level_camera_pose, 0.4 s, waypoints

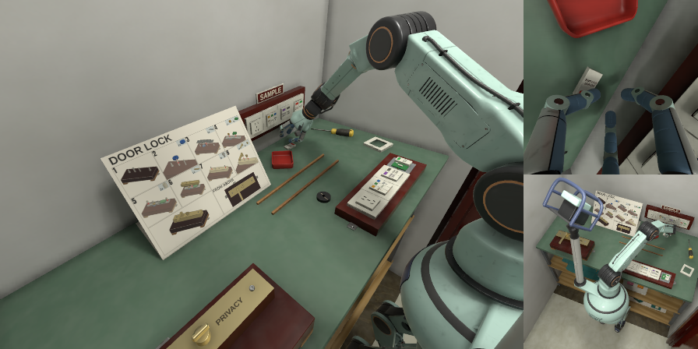R 84 495 942, -50 78 37, -53 -61 59, 36, tips 0 -26 147, 23 13 147, -22 13 146. Base. Camera 547, -4 60 80, 100 6 0
R521624486450578537447439559036t500500500i500500500m500500500 B500500500

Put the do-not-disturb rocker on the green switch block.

R521626485450579537447439559036
